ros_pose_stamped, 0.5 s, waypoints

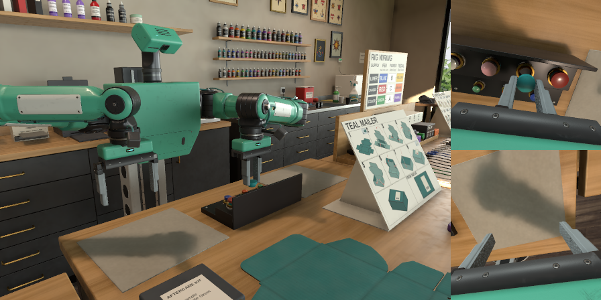R 525 -303 991, -1 1 -100, 1 -100 -1, 110. L 589 26 963, 0 -1 -100, 2 -100 1, 29. Base. Camera 1181 -541 1250, -76 61 -24, 63 78 -2
right_pose: {position: {x: 0.5250, y: -0.3033, z: 0.9912}, orientation: {x: -1.000, y: -0.007, z: 0.003, w: 0.003}}
right_gripper: {position: 0.1097}
left_pose: {position: {x: 0.5891, y: 0.0258, z: 0.9633}, orientation: {x: 1.000, y: 0.009, z: 0.001, w: 0.003}}
left_gripper: {position: 0.0294}
base: {forward: 0.0000, left: 0.0000, turn_left: 0.000}

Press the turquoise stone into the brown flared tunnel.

right_pose: {position: {x: 0.5247, y: -0.3013, z: 0.9922}, orientation: {x: -1.000, y: -0.007, z: 0.003, w: 0.001}}
left_pose: {position: {x: 0.5883, y: 0.0269, z: 0.9635}, orientation: {x: 1.000, y: 0.009, z: 0.001, w: 0.003}}
left_gripper: {position: 0.0006}
